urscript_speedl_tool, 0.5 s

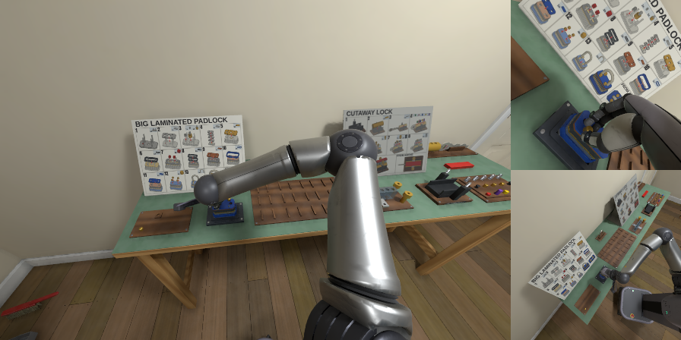R -128 465 372, 0 100 1, -11 -1 99, 5, tips 13 30 105, 20 49 105, 5 48 105, -9 36 47. Base. Head -32 40. Camera 542, 0 64 77, 100 0 0

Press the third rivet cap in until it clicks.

speedl(in_tool([0.000, 0.000, 0.000, 0.00, 0.00, 0.00]), a=5)
rq_move(192)
set_thumb([0.000, -0.019, 0.002])
set_index([0.000, 0.017, 0.000])
set_middle([0.000, 0.020, 0.001])
set_ring([0.000, -0.003, 0.007])
set_base([0.000, 0.000, 0.000])
set_head([0.00, 0.00])
